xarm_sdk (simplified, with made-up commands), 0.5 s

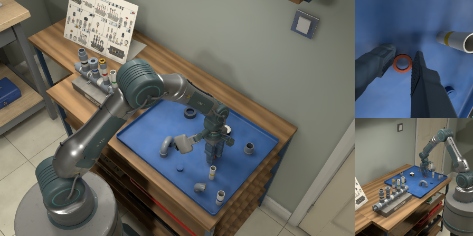R 522 -235 30, -14 -13 -98, -99 11 13, 31. Base. Camera -138 -607 1209, 48 40 -78, 65 -76 1
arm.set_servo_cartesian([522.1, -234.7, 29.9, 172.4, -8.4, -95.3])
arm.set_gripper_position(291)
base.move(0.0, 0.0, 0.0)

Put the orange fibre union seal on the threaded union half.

arm.set_servo_cartesian([521.5, -222.6, 92.4, 172.4, -8.4, -95.3])
arm.set_gripper_position(272)
